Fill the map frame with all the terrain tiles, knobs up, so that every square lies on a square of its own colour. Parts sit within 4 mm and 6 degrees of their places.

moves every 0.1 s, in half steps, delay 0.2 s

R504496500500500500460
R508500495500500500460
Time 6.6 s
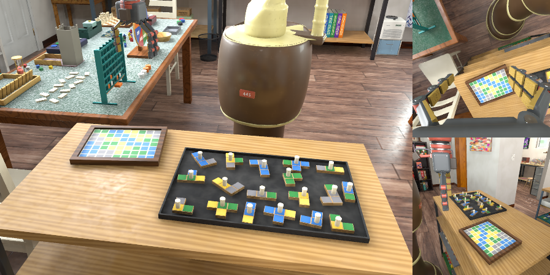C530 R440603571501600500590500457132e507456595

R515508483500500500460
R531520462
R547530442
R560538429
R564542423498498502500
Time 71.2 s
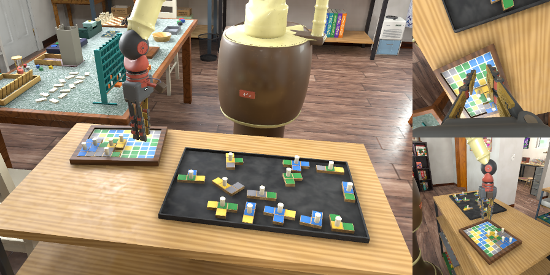C530 R459645503500600500460501408028e500490549

R599494442
R599496442
R599498442
R597498442
R597498442
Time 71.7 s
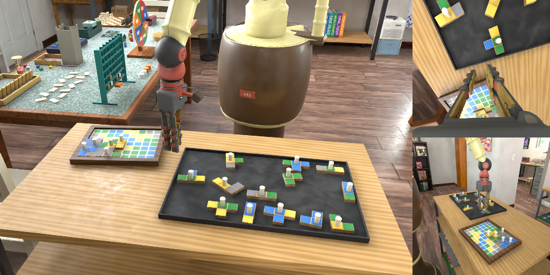C530 R485644487500600501460501409028e515488539

R597496443498502498500
R597496443
R597496443
R597498442
R597500442
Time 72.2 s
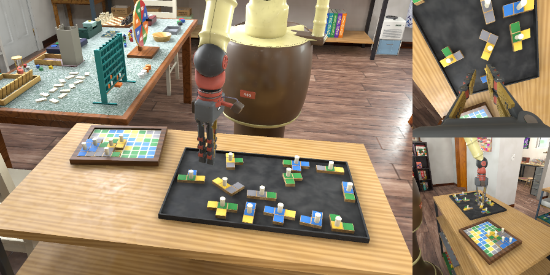C530 R511645471500600501459501409028e531490530

R593506443
R590514447500502500500
R578516454
R561514465
R540508475
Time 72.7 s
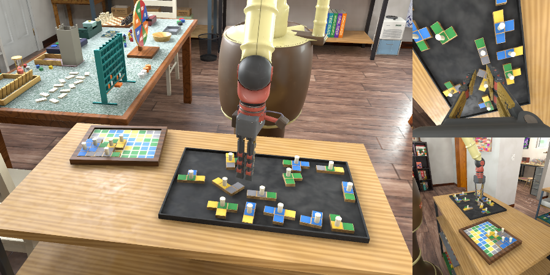C530 R536648456499600502458501409028e546496522

R523502488
R510500497
R502496500498500498500
hold
hold
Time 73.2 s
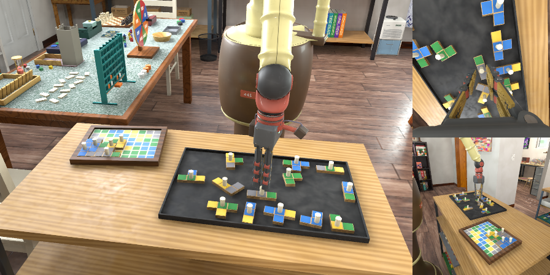C530 R542650452500600501458501409028e549499519

hold
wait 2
R496496504
R496496506
hold
hold
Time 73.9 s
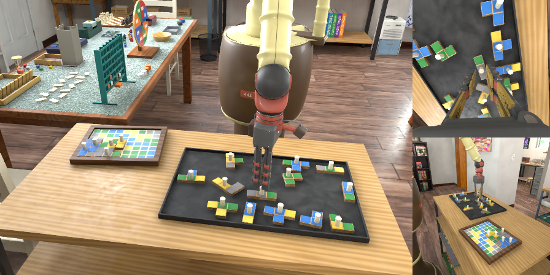C530 R542650453500600501458501409028e549498520

hold
R500512502500498500500
R500526500
R500530502500498500500
R500520502
R500508504
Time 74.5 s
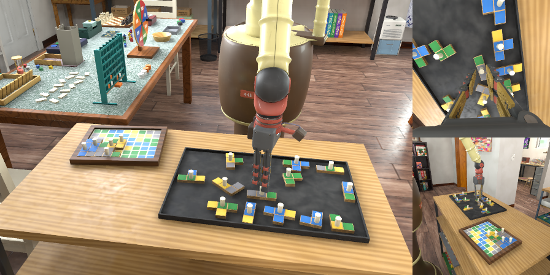C530 R542654452500600501459501409028e549502518

R500500504
hold
R498496502498500500472
hold
R500496502500500500500
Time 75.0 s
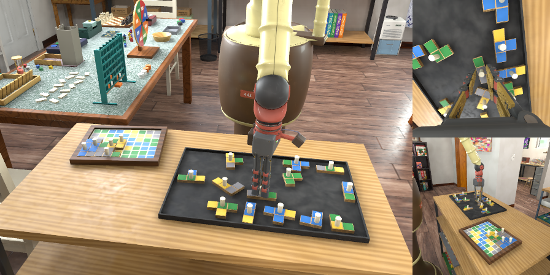C530 R542656453500600501459501409028e549503518

R500496504
hold
hold
hold
hold
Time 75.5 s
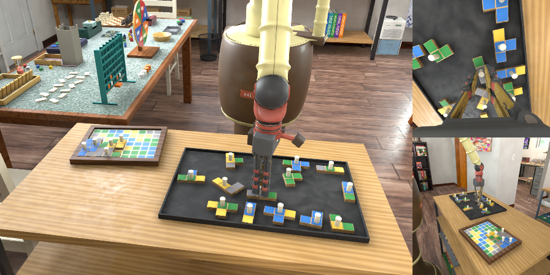C530 R542656452500600501459501409013e549503518

hold
R500496502
hold
hold
R500480502
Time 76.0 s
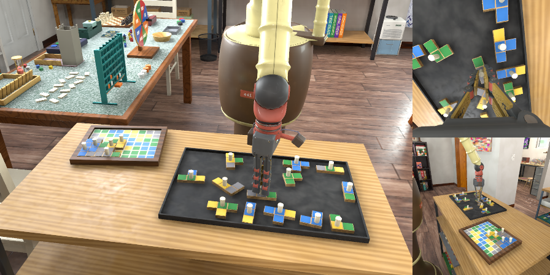C530 R542656452500600501459501409011e549503518

R498462504
R498440504
R495432508500498500500
R479440514500490500500
R456458529502482500500
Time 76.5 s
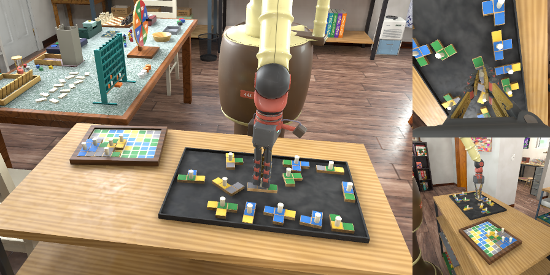C530 R541646453500600500460500409011e549495521

R430478543502474500500
R412490553500470500500
R403496560500468500500
R403496560500466500500
R403496560502466502500
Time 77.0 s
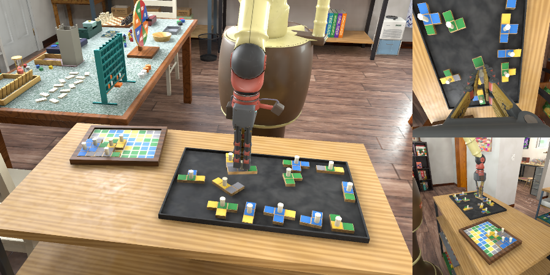C530 R523640463501600500482500402011e538488529

R403496560502466502500
R403496560500466502500
R403496560500466502500
R403498560500466502500
R403498562502466502500
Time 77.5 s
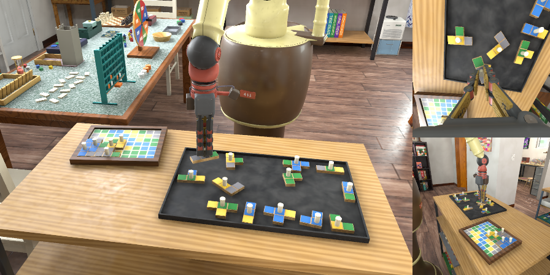C530 R497640479501600500514500401011e523486537

R403498562502466502500
R403496560500466500500
R403496560500466500500
R403496560502466502500
R403498560502466502500
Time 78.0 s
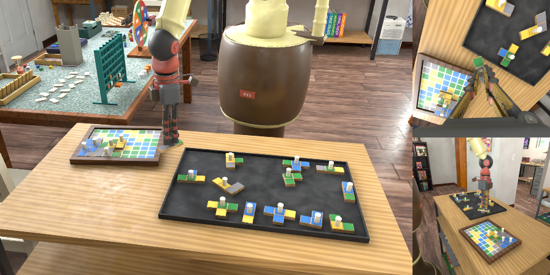C530 R471640494501600500544499410011e508486546

R403498558500466502500
R405496559500466502500
R405496559500466502500
R405496561502466502500
R405496559502466502500
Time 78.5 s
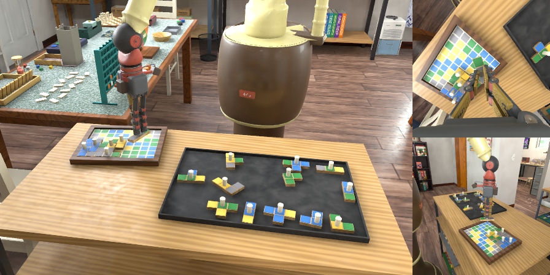C530 R444640510501600500570499428011e494489555

R405498559500466502500
R407502559500466502500
R409506557500466502500
R415510553502468502500
R430510543502474502500
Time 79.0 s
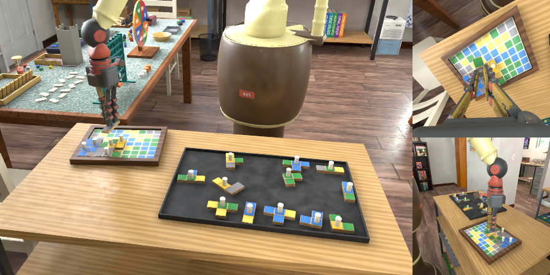C530 R419642525502600500589498454011e480496565

R451508532500480502500
R470504520500488504500
R485498511
Re483504491
R502496500500500500500
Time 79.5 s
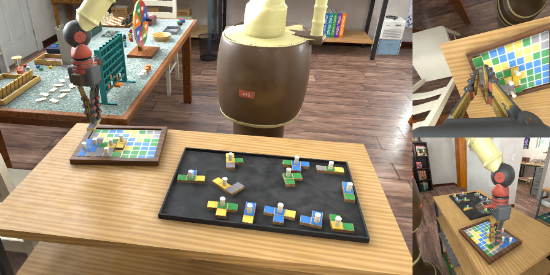C530 R406644533501600500595500468011e474502569

hold
hold
R502496502
hold
R506494500
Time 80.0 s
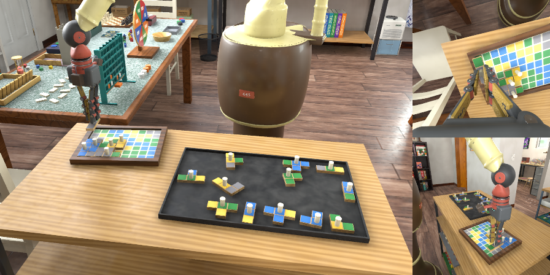C530 R405644533501600500595499468011e473502569

hold
R506496500
hold
hold
hold
